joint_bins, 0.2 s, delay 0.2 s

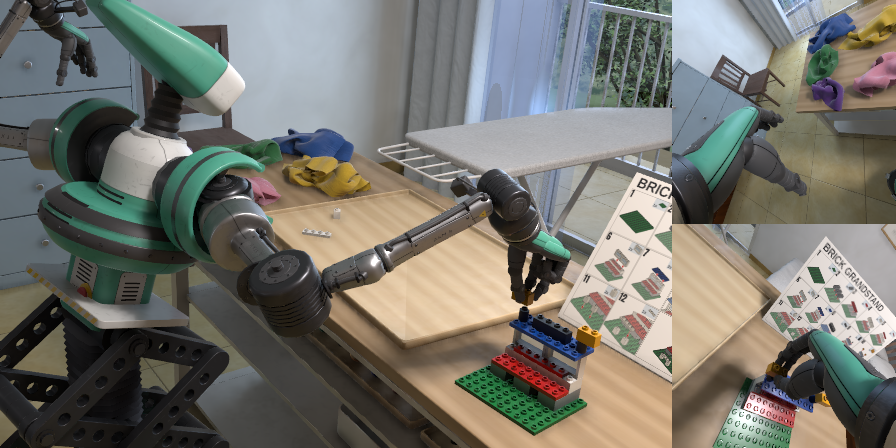R joints 120 115 -76 92 97 -78 -15, 370 -648 139, 2 1 -100, 99 -14 2, 11, tips 14 33 124, 24 58 125, 6 60 125, -10 43 56, -22 41 51. L joints 115 132 -31 122 111 -111 21, 196 471 289, -2 0 -100, -90 -43 2, 96, tips 15 12 123, 21 -106 124, 4 -106 125, -13 -107 122, -28 -104 102. Torso joints 111. Base. Camera -658 -1230 719, 66 65 -39, 72 -70 5

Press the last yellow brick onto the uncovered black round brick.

128 129 126 129 128 130 128 0 128 128 128 128 128 128 128 128 128 128 128 128 128 128 128 128 128 128 128 128 128 128 255 128 128 128 128 128 128 128 128 128 128 128 128 128 128 128 128 128 128 128
